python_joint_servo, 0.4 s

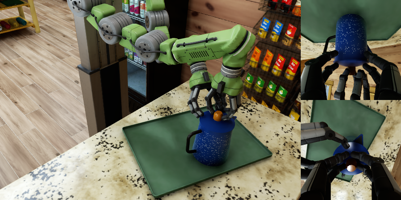R joints -7 62 8 45 116 152 124, 689 -126 194, 0 0 -100, 100 -2 0, 2, tips 18 -11 142, 18 7 141, -18 21 146, -18 -20 145. L joints -29 19 17 89 155 90 61, 643 -118 165, 65 -39 -66, 52 85 1, 63, tips 18 40 146, 18 -39 146, -18 -40 147, -18 40 147. Torso joints 828. Base. Camera 962 -796 730, -54 60 -59, 74 68 2
right.servo_j([-0.117, 1.078, 0.132, 0.786, 2.031, 2.654, 2.168])
right.gripper.move(0.002)
right.move_thumb(0.018, -0.011, 0.142)
right.move_index(0.018, 0.007, 0.141)
right.move_middle(-0.018, 0.021, 0.146)
right.move_ring(-0.018, -0.020, 0.145)
left.servo_j([-0.501, 0.334, 0.296, 1.550, 2.702, 1.579, 1.060])
left.gripper.move(0.063)
left.move_thumb(0.018, 0.040, 0.146)
left.move_index(0.018, -0.039, 0.146)
left.move_middle(-0.018, -0.040, 0.147)
left.move_ring(-0.018, 0.040, 0.147)
torso.move(0.828)
base.move(0.000, 0.000, 0.000)

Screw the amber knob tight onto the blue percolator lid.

right.servo_j([-0.116, 1.122, 0.070, 0.792, 2.054, 2.629, 2.357])
right.gripper.move(0.022)
right.move_thumb(0.018, -0.019, 0.146)
right.move_index(0.018, 0.020, 0.146)
right.move_middle(-0.018, 0.019, 0.146)
right.move_ring(-0.018, -0.019, 0.146)
left.servo_j([-0.497, 0.340, 0.289, 1.536, 2.711, 1.582, 1.062])
left.move_index(0.018, -0.040, 0.146)
left.move_middle(-0.018, -0.036, 0.146)
left.move_ring(-0.018, 0.036, 0.147)
